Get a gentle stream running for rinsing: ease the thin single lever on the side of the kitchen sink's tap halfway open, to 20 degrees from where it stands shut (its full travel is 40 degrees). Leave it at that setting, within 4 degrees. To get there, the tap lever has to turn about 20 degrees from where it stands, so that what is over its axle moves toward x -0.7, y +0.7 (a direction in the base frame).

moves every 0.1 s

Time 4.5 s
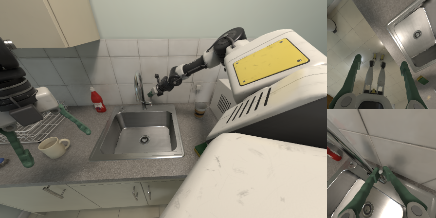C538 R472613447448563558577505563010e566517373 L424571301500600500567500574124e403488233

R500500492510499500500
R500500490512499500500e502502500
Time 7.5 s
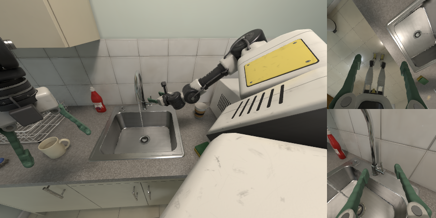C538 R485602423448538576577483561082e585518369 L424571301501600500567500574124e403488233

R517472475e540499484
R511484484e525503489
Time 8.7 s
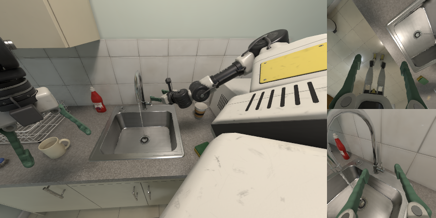C538 R489595416448537577577483561082e596518365 L424571301500600500567500574124e403488233

hold
hold
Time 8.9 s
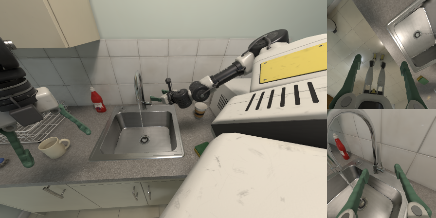C538 R489594416448537577577483561082e596518365 L424571301500600500567500574124e403488233

hold
hold
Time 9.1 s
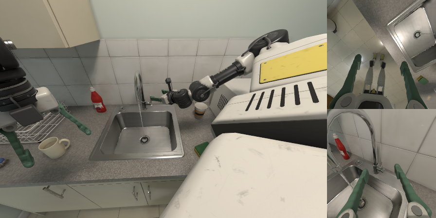C538 R489594416448537577577483561082e596518365 L424571301500600500567500574124e403488233

hold
hold
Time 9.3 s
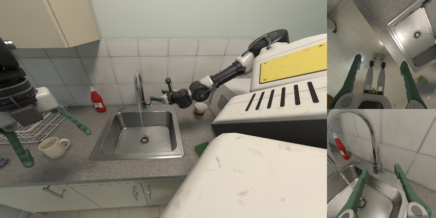C538 R489594416448537577577483561082e596518365 L424571301500600500567500574124e403488233

done
